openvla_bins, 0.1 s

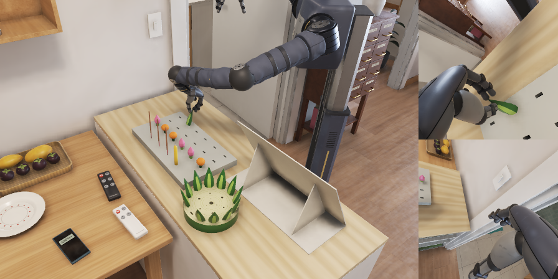R 101 -596 1633, -1 80 60, -100 -5 4, 96, tips 15 -12 123, 21 106 124, 4 106 125, -13 107 122, -28 104 102. L -76 -136 1601, -20 73 65, -81 26 -53, 11, tips 15 -35 124, 24 -61 125, 6 -61 125, -10 -40 66, -21 -39 59. Base. Camera 959, 2 -80 -60

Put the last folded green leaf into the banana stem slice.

128 128 128 128 128 128 255 128 128 128 128 128 128 128 128 128 128 128 128 128 128 128 126 133 130 128 128 128 35 128 128 128 128 128 128 128 128 128 128 128 128 128 128 128 128 128 128
